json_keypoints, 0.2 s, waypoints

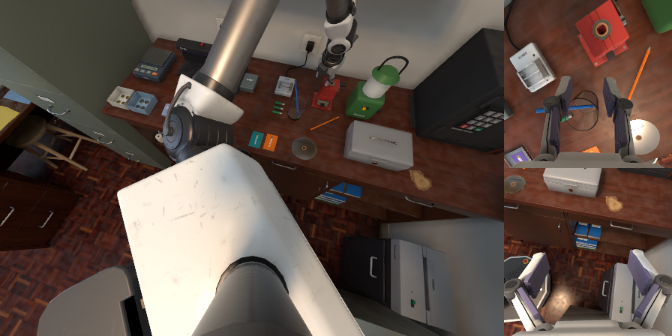R 507 -328 321, 46 62 -63, 83 -55 7, 96. L 627 436 193, 33 21 -92, 21 -97 -15, 40. Camera 82 48 707, 17 32 -93, 88 -47 0
{"right": {"points": [451.7, -402.9, 396.9, 458.8, -296.4, 317.1, 555.6, -359.8, 325.4]}, "left": {"points": [587.3, 410.9, 303.0, 633.3, 407.5, 188.3, 620.4, 465.4, 197.1]}}

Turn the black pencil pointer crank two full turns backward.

{"right": {"points": [451.5, -402.5, 396.8, 458.7, -296.0, 317.0, 555.4, -359.4, 325.3]}, "left": {"points": [618.7, 398.3, 302.3, 658.9, 399.6, 185.3, 658.3, 457.5, 201.1]}}
